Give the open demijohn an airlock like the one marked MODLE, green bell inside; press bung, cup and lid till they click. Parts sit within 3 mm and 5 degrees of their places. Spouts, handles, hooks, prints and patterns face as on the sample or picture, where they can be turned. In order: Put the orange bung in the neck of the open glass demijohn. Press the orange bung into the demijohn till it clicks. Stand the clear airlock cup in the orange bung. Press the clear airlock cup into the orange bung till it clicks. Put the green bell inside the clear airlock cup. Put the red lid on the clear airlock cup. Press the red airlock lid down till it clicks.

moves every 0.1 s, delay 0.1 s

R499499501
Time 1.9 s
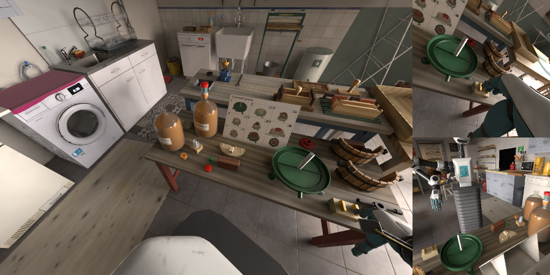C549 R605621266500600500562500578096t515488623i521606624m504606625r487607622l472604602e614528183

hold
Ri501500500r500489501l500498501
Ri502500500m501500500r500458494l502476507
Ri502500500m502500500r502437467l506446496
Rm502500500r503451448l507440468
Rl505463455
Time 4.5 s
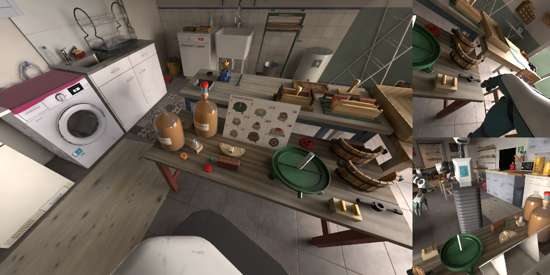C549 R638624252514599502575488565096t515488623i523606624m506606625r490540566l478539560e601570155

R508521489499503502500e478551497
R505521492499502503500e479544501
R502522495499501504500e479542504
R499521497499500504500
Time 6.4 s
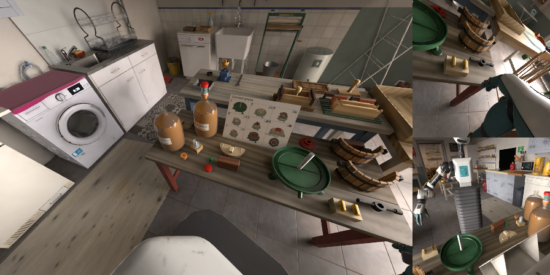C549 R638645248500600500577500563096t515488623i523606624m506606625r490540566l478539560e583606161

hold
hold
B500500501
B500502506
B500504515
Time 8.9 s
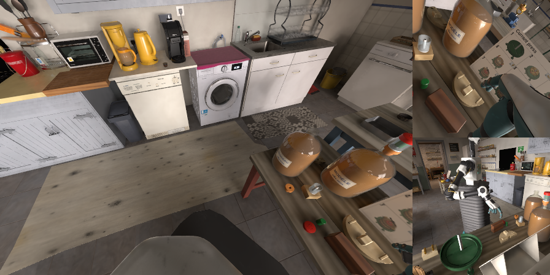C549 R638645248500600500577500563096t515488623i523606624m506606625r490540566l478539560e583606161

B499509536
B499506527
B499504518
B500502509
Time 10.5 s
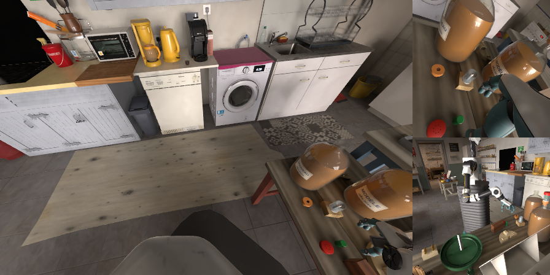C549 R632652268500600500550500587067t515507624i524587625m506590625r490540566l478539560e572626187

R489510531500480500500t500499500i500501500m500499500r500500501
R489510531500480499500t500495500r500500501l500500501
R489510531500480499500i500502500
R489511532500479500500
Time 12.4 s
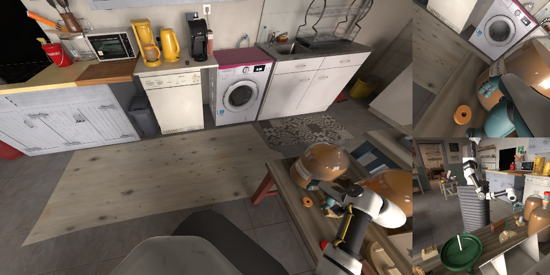C549 R620666303500600500488500599068t515506624i524588625m506588625r490540566l479539560e567627228

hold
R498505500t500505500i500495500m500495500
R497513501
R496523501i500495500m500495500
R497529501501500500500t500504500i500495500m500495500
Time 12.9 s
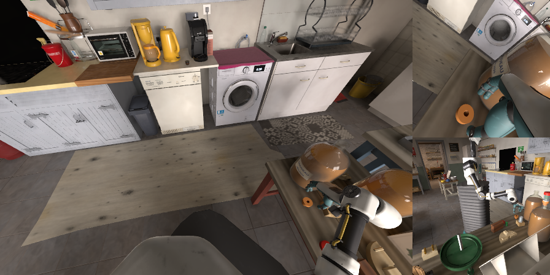C549 R620671304500600500488500599058t515510625i524583625m506584625r490540566l479539560e566627228

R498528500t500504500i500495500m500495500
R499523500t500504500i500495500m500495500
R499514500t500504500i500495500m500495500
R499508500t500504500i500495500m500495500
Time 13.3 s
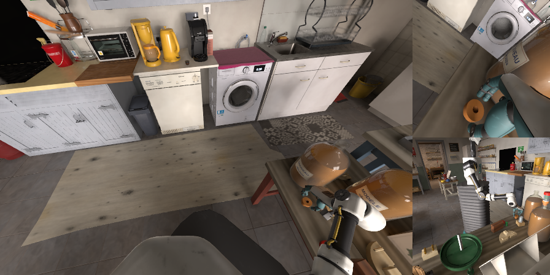C549 R619682304500600500488500599048t515515625i524577625m506577625r490540566l479539560e566627228

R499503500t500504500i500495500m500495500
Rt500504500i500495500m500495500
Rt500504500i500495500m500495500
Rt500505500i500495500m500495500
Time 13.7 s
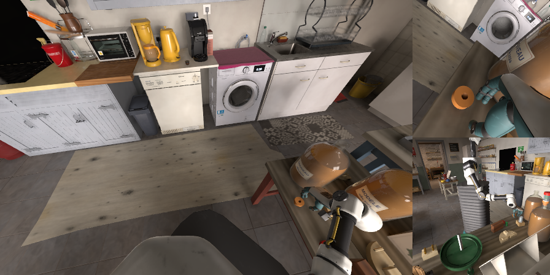C549 R620683304500600500488500599036t515519625i524571625m506571625r490540566l479539560e566627228

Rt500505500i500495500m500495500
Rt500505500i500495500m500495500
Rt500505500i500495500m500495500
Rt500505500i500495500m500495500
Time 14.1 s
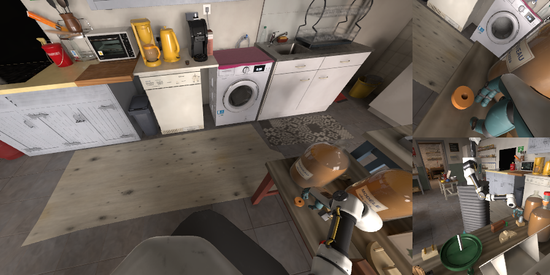C549 R620683304500600500488500599024t515525625i524564626m506564625r490540566l479539560e566627228

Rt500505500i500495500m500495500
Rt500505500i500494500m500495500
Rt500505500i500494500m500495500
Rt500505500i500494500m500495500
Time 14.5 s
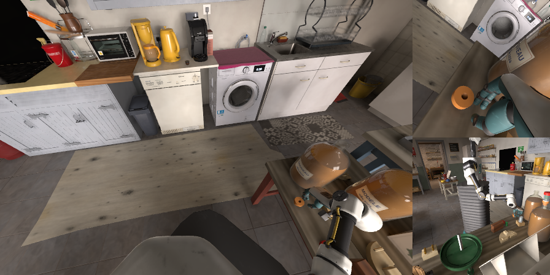C549 R620683304500600500488500599011t515531625i524557626m506558626r490540566l479539560e566627228

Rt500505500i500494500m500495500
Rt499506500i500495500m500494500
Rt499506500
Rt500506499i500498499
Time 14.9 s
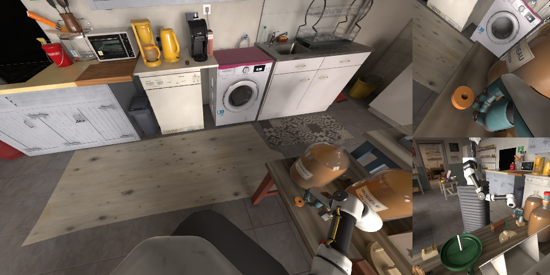C549 R620683304500600500488500599000t515537625i524552626m506552626r490540566l479539560e566627228

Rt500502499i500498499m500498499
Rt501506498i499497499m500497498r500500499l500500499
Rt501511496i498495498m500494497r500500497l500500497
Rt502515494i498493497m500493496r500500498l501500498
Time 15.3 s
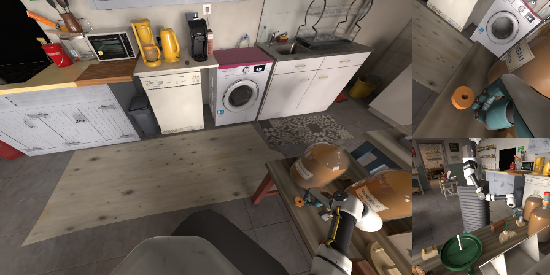C549 R620683304500600500488500599000t515541624i523550625m506550625r490540565l479539558e566627228

R499496500t501509497i499498499m500498499r500500498
R498492500t500489501i502515502m501516502r500500501l500500501
R498488500t500469502i502532502m501528502r500500502l500500502
R497487500t500463501i501534500m500530501
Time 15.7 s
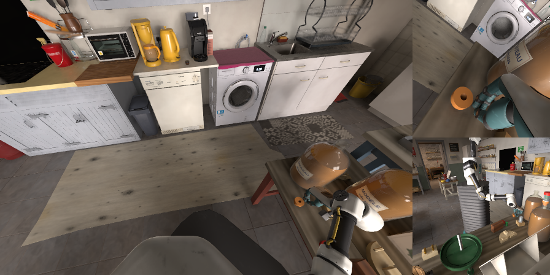C549 R619681304500600501488500599018t515531625i525565627m507564626r490540565l479539558e565627228

R496486500i499524498m499524499
R495486500t500488499
R494487500
R492489500
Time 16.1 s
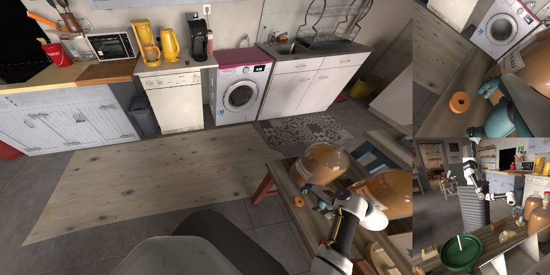C549 R618676304500600501488499599068t515505624i524588625m506588626r490540566l479539559e564628227

R490491500
R488493500
R488495500
R487496500
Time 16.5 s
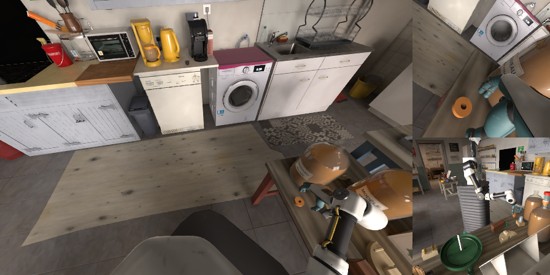C549 R614674304500600501488499599068t515505624i524588625m506588626r490540566l479539559e561629227

R487498500
R488498500
R492498500
R496498500
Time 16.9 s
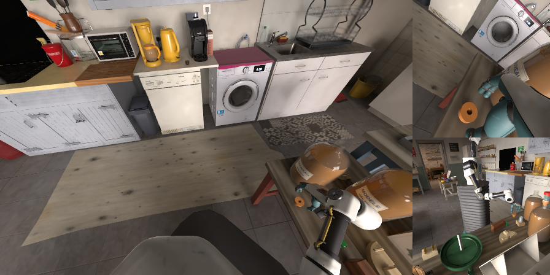C549 R610673304500600501488500599068t515505624i524588625m506588626r490540566l479539559e557630227

hold
hold
R499500500t500501500i500498500m500499500
R499505501t500505500i500495500m500495500
R499512501i500495500
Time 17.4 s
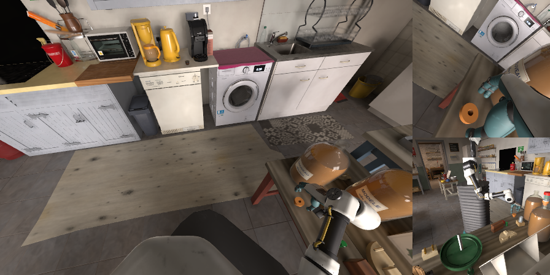C549 R610674304500600500488500599067t515505624i524587625m506587626r490540566l479539559e557630227

R499517501t500505500i500495500m500495500
R499518500t500504500i500495500m500495500
R499514500t500504500i500495500m500495500
R499508500t500504500i500495500m500495500
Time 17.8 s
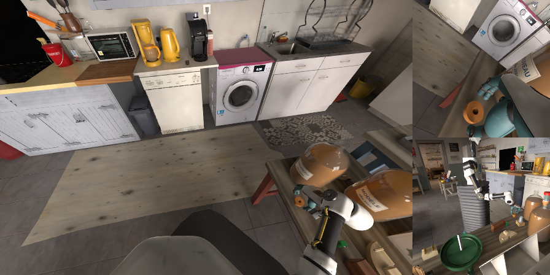C549 R610681304500600500488500599054t515511624i524580625m506581626r490540566l479539559e557630227

R499503500t500504500i500495500m500495500
Rt500504500i500495500m500494500
Rt500504500i500495500m500494500
Rt500504500i500495500m500494500
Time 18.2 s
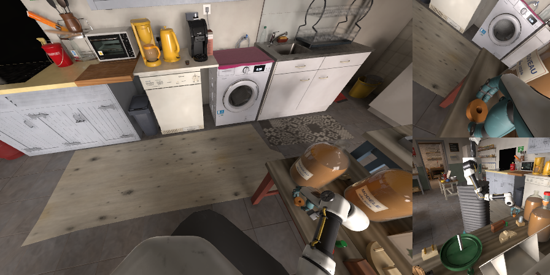C549 R610683304500600500488500599043t515516624i524574625m506574626r490540566l479539559e557630227

Rt500504500i500495500m500494500
Rt500505500i500495500m500494500
Rt499500500i500495500m500500499
Rt500507499i499498500m500497499
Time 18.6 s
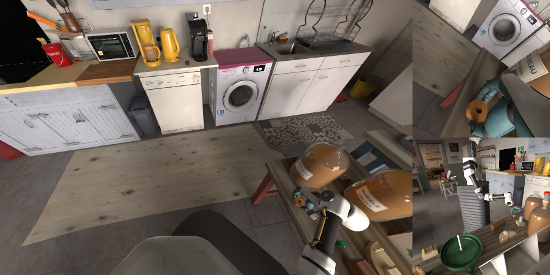C549 R610683304500600500488500599036t515518625i524569625m506569626r490540566l479539559e557630227

Rt501513498i499497499m500494498r500500497l500500498
Rt501516497i499495498m500493498
Rt501512498i499495499m500494498r500500497l501500497
Ri499495499r500500497
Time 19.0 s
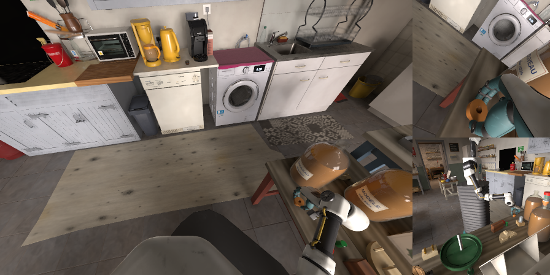C549 R610683304500600500488500599035t515519624i524569625m507569626r490540563l479539558e557630227

Rl501501498
R499495500t501512498r500500497l500500498
R499488500m499493498l500500498
R498475499500501500500t501513498i499494499r500500497l500500498
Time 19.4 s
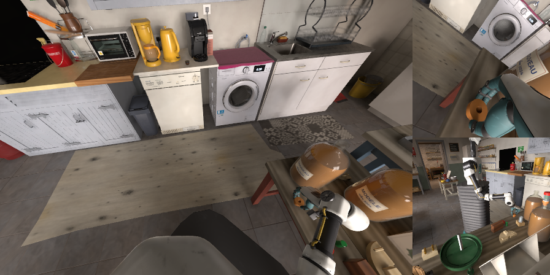C549 R610682304500600500488500599035t516519624i524569626m506569626r491540560l479540555e557630227

R497460496500503500500l500501498
R497449495500505500500i500494498r499501498l500501498
R498443496500507500500t500515497i500493498m500493497
R501442499499508500500t500516497m500492497l500501499
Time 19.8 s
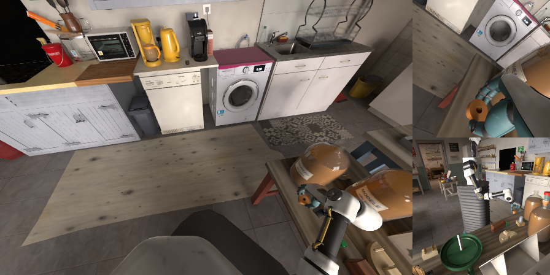C549 R609666303500600501493499600034t516519625i524569625m506568626r490541557l479541552e556630226

R503442501499508500500r500501499l500501499
R505442504500508500500
R506442506500509500500r500502499
R508443509500510500500
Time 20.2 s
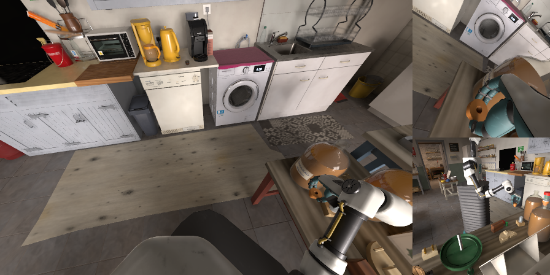C549 R611643303501600501504499600034t515519624i524569625m506568625r490542556l478542551e559627233

R510443511500510500500
R513445514500509500500
R515447517500509500500
R517449520500509500500
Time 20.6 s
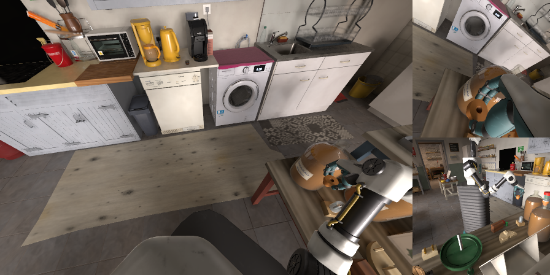C549 R616622308500600500518499598034t515519624i524569625m506568625r490543556l478542551e566619246

R518451523500509500500
R521454526500509500500
R524457530500509500500
R526463534500508499500
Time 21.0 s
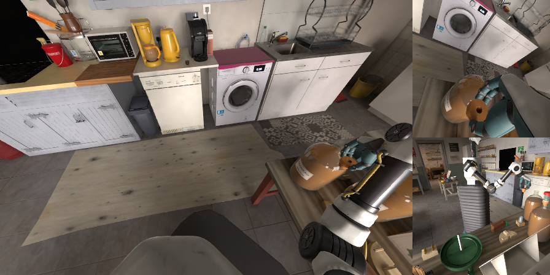C549 R624603318500600500530500595034t515519624i524569625m506568625r490543556l478542551e574604259

R528470537500507499500
R528478537500505499500
R527486536501504499500
R521493529
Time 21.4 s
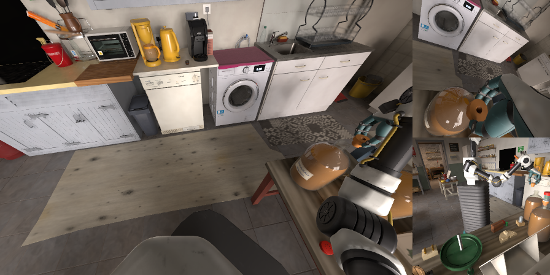C549 R636593332500600499538501592034t515519624i524569625m506568625r490543556l478542551e580586267

R514497521
R508499512
hold
hold
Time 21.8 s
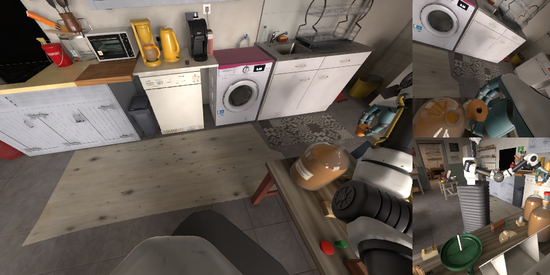C549 R641592340500600500539500592034t515519624i524569625m506568625r490543556l478542551e582579269

hold
hold
hold
hold
R497498500
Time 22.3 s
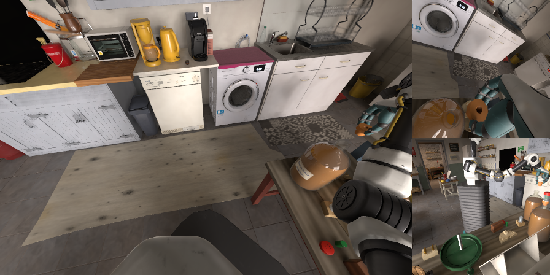C549 R641592340501600501539499592034t515519624i524569625m506568625r490543556l478542551e582580269

hold
hold
hold
R493502499
R487508498
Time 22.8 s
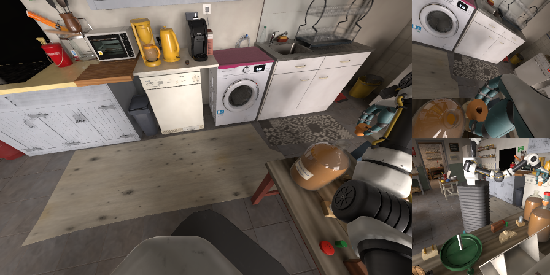C549 R641592340501600501539499592034t515519624i524569625m506568625r490543556l478542551e581580269

R484519497
R487527498
R492527499
R496520499
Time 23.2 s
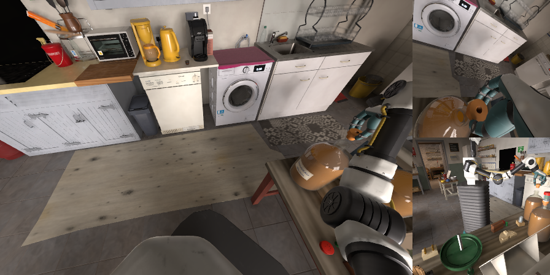C549 R636601339501600501539499592034t515519624i524569625m506568625r490543556l478542551e577589267

R499513499
R499510500i499493498m501493498
R499509500
R498509500
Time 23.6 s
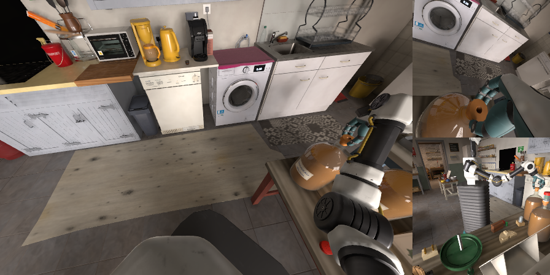C549 R636607339501600501539499592034t515519624i524569625m506568625r490543556l478542551e576592266

R498506500
hold
hold
hold
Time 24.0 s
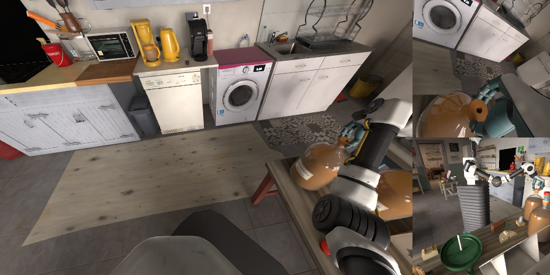C549 R636609339501600501539499592034t515519624i524569625m507569626r490543556l478542551e576593266

hold
Rt501512498i499495499m499494498
R498499499t500504500i500498500m500498500
Rt500499500i500501500m500501500
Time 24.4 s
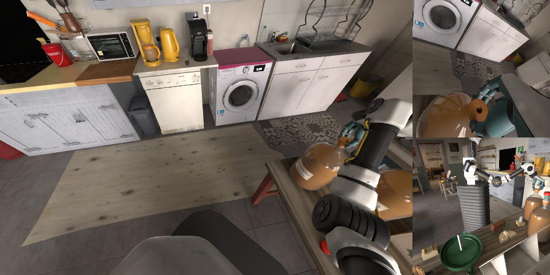C549 R636609339501600501539499592035t514519624i524569625m506569626r490543556l478542551e576593266

Rt500497500i500503500m501503500
Rt501495500i500505500m500505500
R498498500t501488499i500513500m500515499r500500503l500499501
Rt501493500i500511500m500512499r500499504l501498505
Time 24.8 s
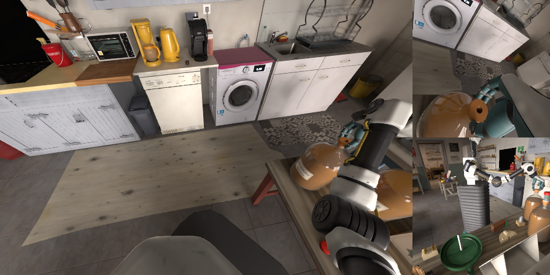C549 R636610339501600501539499592044t514515625i524574625m507574626r490543556l478542551e576593266

Rt500497500r500498507l500499504
Rt500501500m500501500l500499503
Rr500500503l500500502
R499497500r500500502
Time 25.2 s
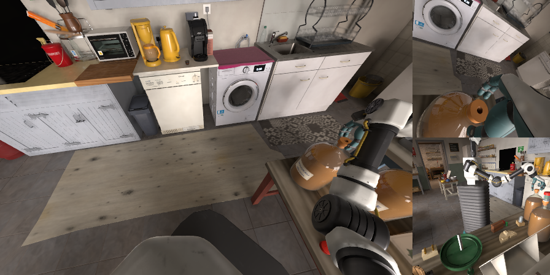C549 R636610339500600501539499592059t515510624i524583625m507584625r490541563l478540556e576593266

R499490501r500500502l500500502
R500484502
R502483508r500499501l500500502
R505488515r500499501
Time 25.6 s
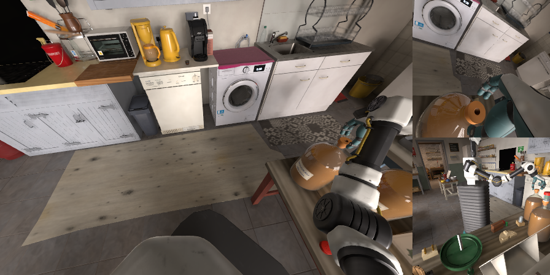C549 R636606340501600501539499592058t515510624i524583625m507584625r490541565l478540558e577590267

R506493518l501500501
R506499517500500500500
R504506513
R503511509500500500500
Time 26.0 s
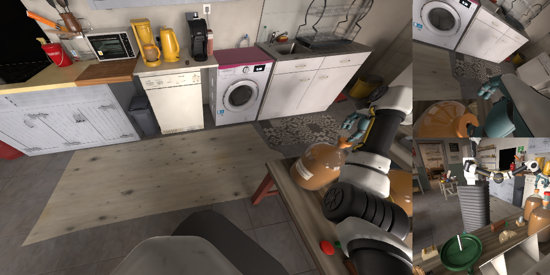C549 R639605347500600500539500592058t515510624i524583625m507584625r490540566l479540559e579581270

R500514504
R499513500501500500500
R498516498
R498519498501500500500t501502501
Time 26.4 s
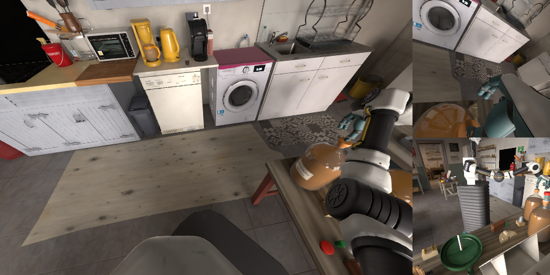C549 R640608349500600501539499592059t514509624i524583625m507584625r490540566l479540559e580581271

R498523499
R498526499501500501500t502502501
R498527499
hold
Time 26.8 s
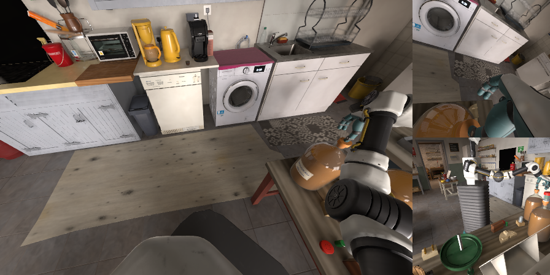C549 R641609349501600502540498592059t513510624i524583625m507584625r490540566l479540559e581581271

Rt504502502
Rt504501502
hold
R499520500t505498502i500503500m499503500
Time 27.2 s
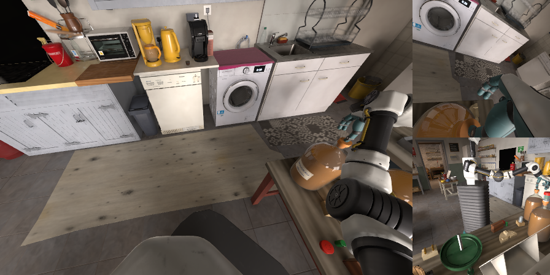C549 R641609349500600501540499592058t513510624i524583625m507584625r490540566l479540559e581580272

R500507501500499500500t505497501
R500497502499500500500t505496501m500502500
R499489502t504496501
R498478494t503497501
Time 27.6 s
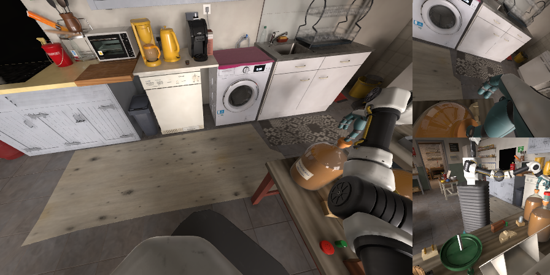C549 R640607348499600498539502592064t516507625i524586625m506586625r490540566l479540559e579578271

R498466482502502499500
R500466467501503499500t498500499
R501476457501504500500t497501499
R502491451500505500500t497501499
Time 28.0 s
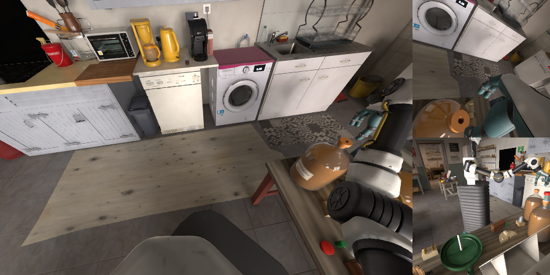C549 R641596338500600500543499590064t517507625i524586625m507586625r490540566l479540559e581584267

R502504448499505500500
R501516448499506500500
R500525450499506501500
R500533454499506501500
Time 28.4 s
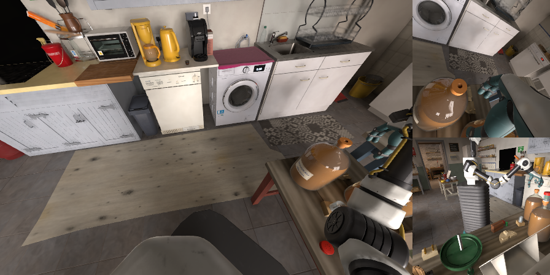C549 R642601318500600500550499587064t515507625i524586625m507586625r490540566l479540559e582600256

R500539459500506501500
R501544465500507500500
R501547470499507500500
R501549475499506500500
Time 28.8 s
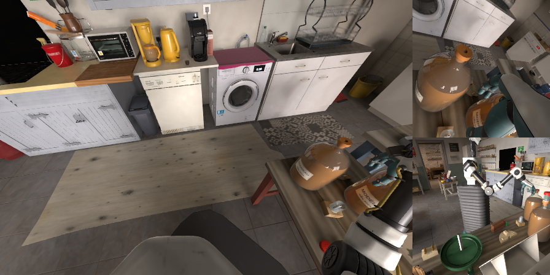C549 R643619303500600500557500582064t515507625i524586625m507586625r490540566l479540559e579614241

R501551480500506500500
R501553484500506500500
R501555488500505500500
R502553493500504500500
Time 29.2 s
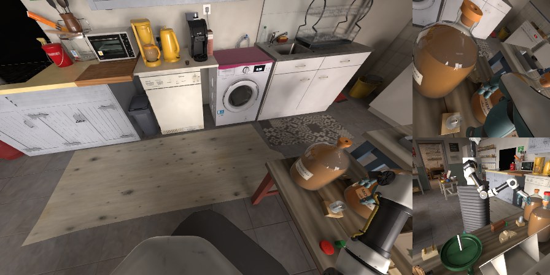C549 R644638297500600500563500578064t515507625i524586625m507586625r490540566l479540559e575621231

R502548496
R501539499500502499500
R500527500500501499500
R500514500
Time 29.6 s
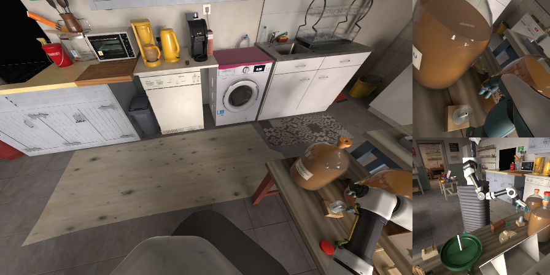C549 R645657295500600500566500575064t515507625i524586625m507586625r490540566l479540559e570626226

R499504500
hold
hold
R499498500
hold
